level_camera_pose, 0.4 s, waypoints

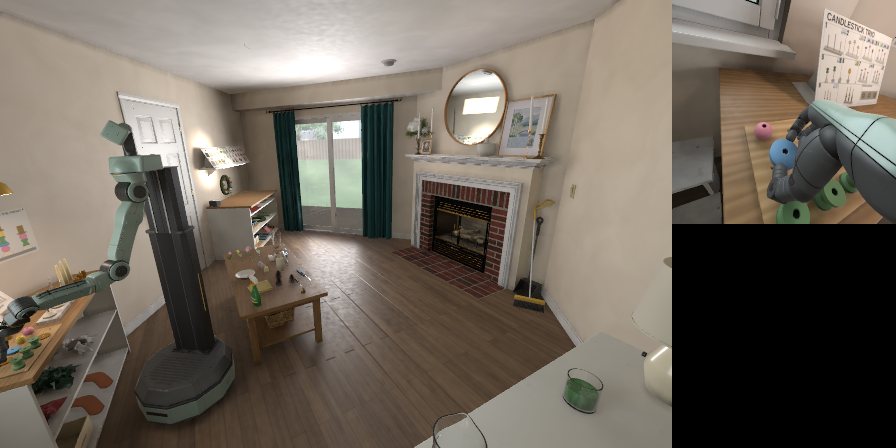R -1416 798 917, -8 95 -32, -97 0 24, 25, tips 22 26 129, 22 86 130, 8 53 79, -13 50 71. Base. Camera 853, -1 29 96, 100 4 0
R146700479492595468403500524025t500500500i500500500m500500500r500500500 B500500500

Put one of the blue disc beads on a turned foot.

R138691499491594469404500528010t501509497i501491497m500500497r500501497
